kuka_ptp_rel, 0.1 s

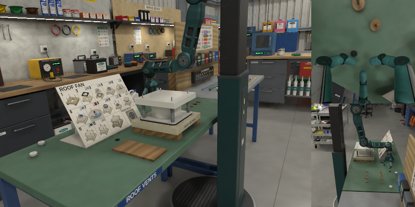R joints -2 6 83 -38 -81 -98, 423 -53 847, -1 3 -100, -23 97 3, 34, tips 0 -26 136, 22 12 136, -22 13 137. Torso joints 825. Base. Camera -395 1247 1233, 51 -82 -26, -86 -51 -6

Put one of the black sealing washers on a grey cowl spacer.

PTP_REL {A1 0.73, A2 1.18, A3 -2.29, A4 -0.62, A5 0.23, A6 1.60}
GRIP(34.4)
